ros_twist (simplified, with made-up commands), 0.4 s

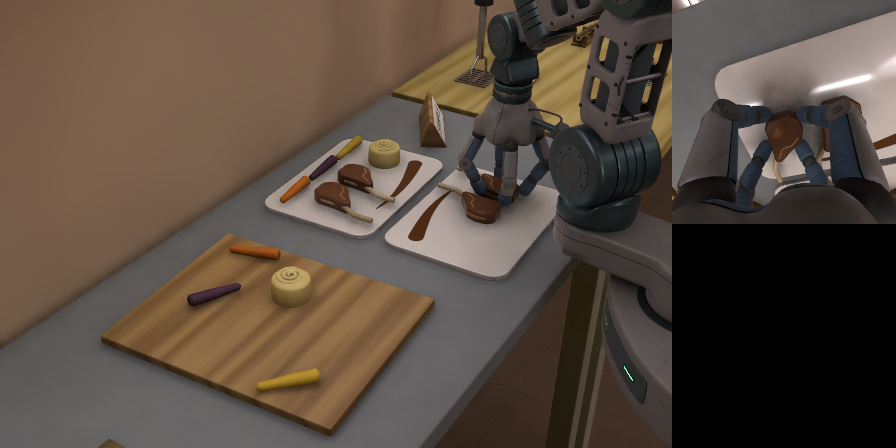R 270 -317 31, 0 -1 -100, 100 -9 0, 51, tips 0 -35 157, 35 0 157, 0 35 157, -36 0 158. Base. Camera 575 990 772, -2 -85 -53, -100 3 -1

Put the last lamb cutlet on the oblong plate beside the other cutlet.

twist: {linear: {x: 0.000, y: 0.000, z: 0.000}, angular: {x: 0.00, y: 0.00, z: 0.00}}
gripper: {position: 0.067}
thumb: {thumb_x: 0.000, thumb_y: -0.027, thumb_z: 0.002}
index: {index_x: 0.036, index_y: 0.000, index_z: 0.005}
middle: {middle_x: 0.000, middle_y: 0.041, middle_z: 0.006}
ring: {ring_x: -0.038, ring_y: 0.000, ring_z: 0.006}
cmd_vel: {linear: {x: 0.000, y: 0.000}, angular: {z: 0.000}}
